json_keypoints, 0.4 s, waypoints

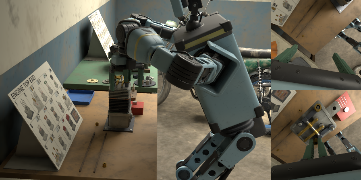R 408 21 247, 0 0 -100, -45 -89 0, 13. L 389 333 315, 0 0 -100, -86 -51 0, 110. Base. Camera 292 1693 760, 4 -95 -32, -100 -6 3
{"right": {"points": [407.7, 20.6, 366.7, 415.1, 35.7, 246.7, 400.1, 6.2, 246.7]}, "left": {"points": [388.9, 333.0, 435.4, 333.2, 299.4, 315.4, 444.6, 366.2, 315.3]}, "base": [0.0, 0.0, 0.000]}

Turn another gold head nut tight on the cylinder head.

{"right": {"points": [408.8, 20.1, 367.7, 418.2, 21.4, 247.7, 398.5, 18.1, 247.7]}, "left": {"points": [388.7, 332.4, 435.7, 333.1, 298.8, 315.7, 444.5, 365.7, 315.7]}, "base": [0.0, -0.1, 0.000]}
